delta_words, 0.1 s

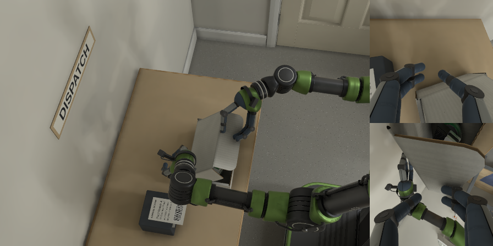R 18 1363 686, -52 47 -72, 79 59 -19, 36, tips 0 -27 145, 12 26 147, -12 26 147. L -177 1442 628, -38 82 43, 51 -20 84, 24, tips 0 21 145, 12 -20 147, -12 -20 147. Base. Camera 2437, -8 88 47, 100 9 0

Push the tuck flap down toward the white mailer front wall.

R left 1 close 1t500500500i500501500m500500500 L right 19 down 17 away 69 tipnear 13 ccw 2 tipright 18 open 1t500500500i500501500m500501500 B500500500
